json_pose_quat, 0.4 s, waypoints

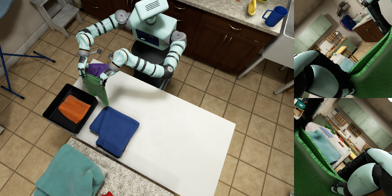R 657 -154 1140, 40 14 -91, 88 20 42, 1, tips 13 29 105, 18 43 106, 3 42 107. L 656 -32 1142, 40 -15 -90, -88 20 -43, 0, tips 13 -29 105, 18 -42 106, 3 -41 106. Base. Camera 933 387 2014, -34 -16 -93, -45 89 1
{"right": {"position": [0.657, -0.154, 1.140], "rotation": [0.115, 0.604, 0.767, 0.183], "gripper": 0.001, "thumb": [0.013, 0.029, 0.105], "index": [0.018, 0.043, 0.106], "middle": [0.003, 0.042, 0.107]}, "left": {"position": [0.656, -0.032, 1.142], "rotation": [0.115, -0.602, 0.768, -0.187], "gripper": 0.000, "thumb": [0.013, -0.029, 0.105], "index": [0.018, -0.042, 0.106], "middle": [0.003, -0.041, 0.106]}, "base": [0.000, 0.000, 0.000]}

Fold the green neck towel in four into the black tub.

{"right": {"position": [0.658, -0.156, 1.139], "rotation": [0.114, 0.604, 0.768, 0.183], "gripper": 0.000, "thumb": [0.019, 0.069, 0.080], "index": [0.014, 0.015, 0.089], "middle": [0.005, 0.026, 0.096]}, "left": {"position": [0.658, -0.033, 1.142], "thumb": [0.019, -0.070, 0.081], "index": [0.013, -0.014, 0.088], "middle": [0.005, -0.025, 0.096]}, "base": [0.067, -0.094, -0.003]}
